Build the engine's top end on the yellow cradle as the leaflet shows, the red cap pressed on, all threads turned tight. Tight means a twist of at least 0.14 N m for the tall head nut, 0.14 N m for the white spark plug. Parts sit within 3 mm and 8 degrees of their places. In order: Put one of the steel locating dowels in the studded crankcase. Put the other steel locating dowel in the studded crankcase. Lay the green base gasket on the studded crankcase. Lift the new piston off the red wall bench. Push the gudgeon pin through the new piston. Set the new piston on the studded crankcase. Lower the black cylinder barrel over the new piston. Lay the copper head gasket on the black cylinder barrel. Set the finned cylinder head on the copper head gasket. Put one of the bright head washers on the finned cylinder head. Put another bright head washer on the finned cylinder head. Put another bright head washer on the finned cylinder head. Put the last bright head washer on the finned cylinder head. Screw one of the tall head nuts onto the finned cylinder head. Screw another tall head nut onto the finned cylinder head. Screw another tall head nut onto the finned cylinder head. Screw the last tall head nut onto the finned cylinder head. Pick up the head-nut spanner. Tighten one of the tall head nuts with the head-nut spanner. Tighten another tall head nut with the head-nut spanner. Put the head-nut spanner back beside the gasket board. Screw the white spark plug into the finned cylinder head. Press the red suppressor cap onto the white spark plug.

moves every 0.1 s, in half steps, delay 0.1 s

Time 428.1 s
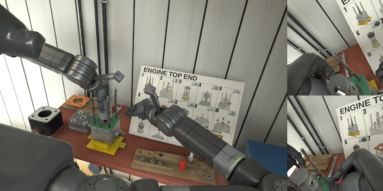C531 R494614408419552527531500595000t515538625i518549625m506544570r490541563l479540556e571594308 L471611415507600506492507401031t515486624i515425625m506455563r490457556l478458551e389549403

R501496497t500503498
R497498499m500500501
hold
Rt500505499i500500499m500500499r500500499 Lt500489499i501511498
Rm500500498l500500499 Lt500496500i500504500
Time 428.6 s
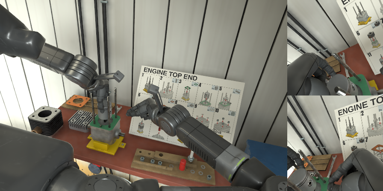C531 R495614407419552526531501595000t514537624i518549625m506544571r490541563l478540557e571593306 L471611415507600506492507401031t515486624i515425625m506455563r490457556l478458551e389549403

Rm500500498r500500498 Lt500501500i500499500
Ri500501500m500500498 Lt500501500i500499500
Rm500500499l501500499 Lt500502500i500498500
Rt500504498 Lt500502500i500498500
Lt500505500i500493500m500500502r500501501l500501501
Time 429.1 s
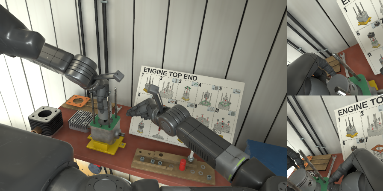C531 R495614407419552527531500595000t514538624i518549625m506544569r490541561l479540555e571593306 L471611415507600506492507401035t515489625i514423626m506455563r490457556l478458551e389549403

Li500492500m500501506r501503503l500500503
Lt500502500r500502506l500501504
Lm500500506l501503504
Lm500500503r500500503l501502504
L497490499m500500504r500500502l501501504
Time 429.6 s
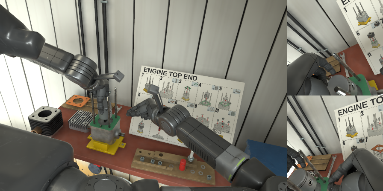C531 R495614407419552527531500595000t514537624i518549625m506544569r490541561l479540555e571593306 L471611415507600506492507401042t515492625i514415626m506456570r490460562l478461556e389549403

L497476499m500500504r500500502l500500502
Ri500502500 L497446499m500500505r500500502l500500502e491470486
L496420499m500499505r500500502
L496406499m500499504r500500502
Ri500502500 L496408499m500499501
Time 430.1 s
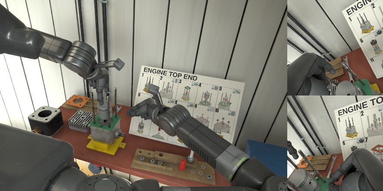C531 R495614407419552527531500595000t514538624i518549625m506544569r490541561l479540555e571592306 L471596415507600506492507401042t515492625i514415626m506456577r490460565l478461559e387542400

Ri500502500 L497430499m500500498
Ri500502500 L499456498
Ri500502500 L499480498
Ri500502500 L497492499
Ri500502500
